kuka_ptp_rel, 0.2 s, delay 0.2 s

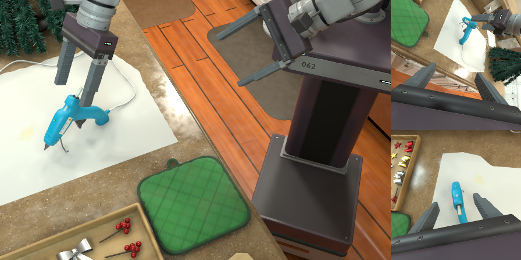R joints 43 38 65 14 46 -25, 521 -558 136, 49 -22 -84, -42 -91 0, 80. L joints -43 20 96 54 31 -25, 376 -260 189, 17 -74 -65, -54 -63 56, 92. Torso joints 629. Camera 1012 -108 724, -61 -23 -76, -34 94 -1

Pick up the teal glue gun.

R: PTP_REL {A1 -0.69, A2 6.16, A3 -4.44, A4 -0.57, A5 -2.28, A6 0.98}
R: GRIP(66.0)
